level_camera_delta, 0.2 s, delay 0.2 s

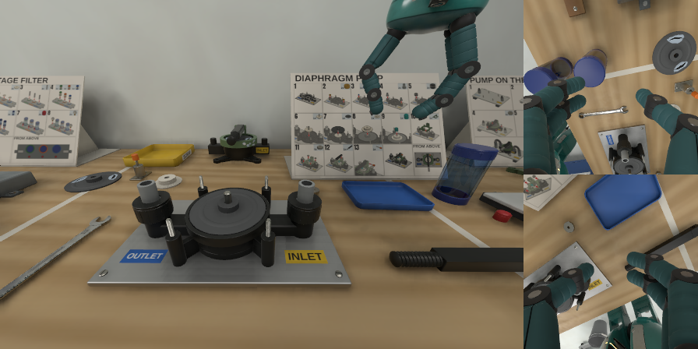R 201 17 273, -2 100 1, 86 2 -52, 37, tips 0 -28 145, 12 26 146, -12 26 146. L -471 7 244, 0 100 0, 27 0 96, 57, tips 0 37 145, 12 -36 146, -12 -36 147. Base. Head 0 25. Camera 215, 0 42 91, 100 0 0

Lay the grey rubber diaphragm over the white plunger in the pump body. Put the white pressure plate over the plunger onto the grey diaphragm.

R592490517500471498499t500500500i500501500m500500500 L500500500t500500500i500500500m500499500 B500500500 E501500
